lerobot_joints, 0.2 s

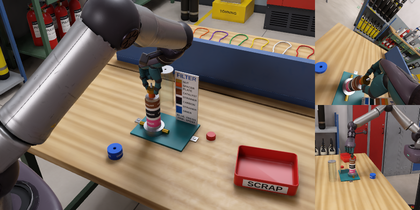R joints 21 51 36 76 11 54 -89, 604 113 179, 0 -1 -100, 8 100 -1, 13, tips 14 26 124, 17 63 126, 6 45 63, -10 42 56, -22 41 51. Torso joints 711. Base. Camera -23 -532 762, 58 57 -59, 68 -73 -5
{"j1.pos": 20.9, "j2.pos": 50.8, "j3.pos": 35.5, "j4.pos": 76.0, "j5.pos": 11.5, "j6.pos": 54.4, "j7.pos": -89.5, "grip.pos": 13, "thumb_x.pos": 14.3, "thumb_y.pos": 26.4, "thumb_z.pos": 123.9, "index_x.pos": 16.6, "index_y.pos": 63.3, "index_z.pos": 125.5, "middle_x.pos": 6.5, "middle_y.pos": 44.7, "middle_z.pos": 62.5, "ring_x.pos": -10.5, "ring_y.pos": 42.5, "ring_z.pos": 56.0, "little_x.pos": -21.9, "little_y.pos": 41.5, "little_z.pos": 51.2, "t1.pos": 711.4, "forward.pos": 0.0, "left.pos": 0.0, "turn_left.pos": 0.0}

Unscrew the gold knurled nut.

{"j1.pos": 14.1, "j2.pos": 62.6, "j3.pos": 39.0, "j4.pos": 54.0, "j5.pos": -0.3, "j6.pos": 86.0, "j7.pos": -112.7, "grip.pos": 0, "thumb_x.pos": 16.5, "thumb_y.pos": 46.5, "thumb_z.pos": 118.0, "index_x.pos": 18.5, "index_y.pos": 43.7, "index_z.pos": 118.5, "middle_x.pos": 6.5, "middle_y.pos": 44.7, "middle_z.pos": 62.5, "ring_x.pos": -10.7, "ring_y.pos": 42.7, "ring_z.pos": 55.7, "little_x.pos": -21.5, "little_y.pos": 41.4, "little_z.pos": 51.2, "t1.pos": 711.5, "forward.pos": 0.0, "left.pos": 0.1, "turn_left.pos": 0.0}
